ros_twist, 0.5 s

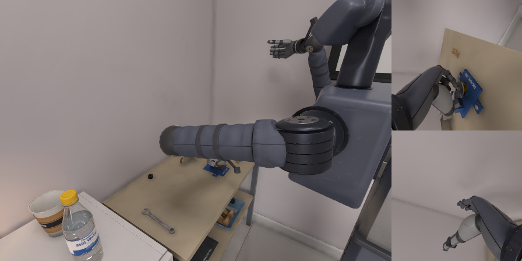R 495 -405 612, 95 30 6, 31 -91 -26, 96, tips 15 -12 123, 21 106 124, 4 106 125, -13 107 122, -28 104 102. L 516 -46 28, 55 1 -84, -6 100 -3, 2, tips 18 -34 106, 18 -58 108, 7 -44 67, -10 -40 59, -21 -40 53. Base. Camera -45 624 603, 68 -62 -39, -67 -74 -1

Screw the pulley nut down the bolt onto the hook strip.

right_twist: {linear: {x: 0.000, y: 0.000, z: 0.000}, angular: {x: 0.00, y: 0.00, z: 0.00}}
right_gripper: {position: 0.096}
right_thumb: {thumb_x: 0.000, thumb_y: 0.000, thumb_z: 0.000}
right_index: {index_x: 0.000, index_y: 0.000, index_z: 0.000}
right_middle: {middle_x: 0.000, middle_y: 0.000, middle_z: 0.000}
right_ring: {ring_x: 0.000, ring_y: 0.000, ring_z: 0.000}
right_little: {little_x: 0.000, little_y: 0.000, little_z: 0.000}
left_twist: {linear: {x: -0.008, y: -0.014, z: 0.002}, angular: {x: -0.01, y: 0.00, z: -1.62}}
left_gripper: {position: 0.000}
left_thumb: {thumb_x: 0.000, thumb_y: 0.000, thumb_z: 0.000}
left_index: {index_x: 0.000, index_y: 0.000, index_z: 0.000}
left_middle: {middle_x: 0.000, middle_y: -0.002, middle_z: -0.003}
left_ring: {ring_x: 0.000, ring_y: -0.005, ring_z: -0.004}
left_little: {little_x: -0.001, little_y: -0.002, little_z: -0.003}
cmd_vel: {linear: {x: 0.000, y: 0.000}, angular: {z: 0.000}}
